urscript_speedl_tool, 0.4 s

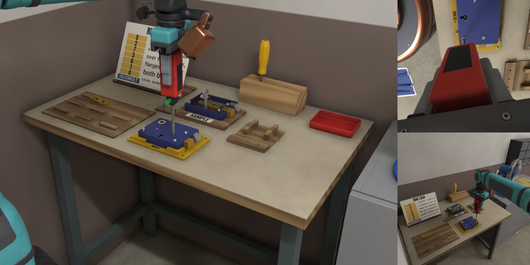R -62 382 986, -1 100 1, 40 -1 92, 42. Camera 582, 0 47 88, 100 0 0

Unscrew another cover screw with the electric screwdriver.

speedl(in_tool([-0.005, -0.001, 0.011, 0.00, 0.00, 0.00]), a=5)
rq_move(181)
